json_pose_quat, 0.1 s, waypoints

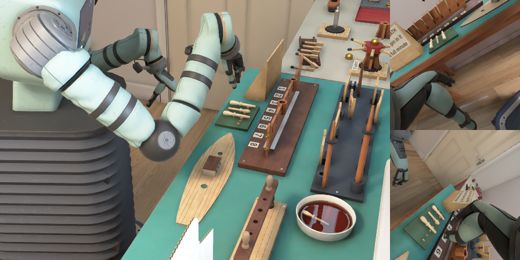R 488 21 132, 17 -7 -98, 37 93 0, 9, tips 12 24 105, 13 54 106, 5 37 62. L 292 144 -20, -23 -14 -96, -97 9 22, 81, tips 13 10 103, 18 -89 104, 3 -90 105. Base. Camera 408 -1182 764, -2 84 -54, 100 1 -1
{"right": {"position": [0.488, 0.021, 0.132], "rotation": [0.088, 0.190, 0.978, -0.017], "gripper": 0.009, "thumb": [0.012, 0.024, 0.105], "index": [0.013, 0.054, 0.106], "middle": [0.005, 0.037, 0.062]}, "left": {"position": [0.292, 0.144, -0.020], "rotation": [0.133, 0.674, -0.726, -0.030], "gripper": 0.081, "thumb": [0.013, 0.010, 0.103], "index": [0.018, -0.089, 0.104], "middle": [0.003, -0.090, 0.105]}, "base": [0.000, 0.000, 0.000]}

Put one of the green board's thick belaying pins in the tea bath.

{"right": {"position": [0.476, 0.052, 0.086], "rotation": [0.088, 0.194, 0.977, -0.015], "gripper": 0.008, "thumb": [0.013, 0.024, 0.105]}, "left": {"rotation": [0.132, 0.675, -0.725, -0.032]}, "base": [0.000, -0.001, 0.000]}
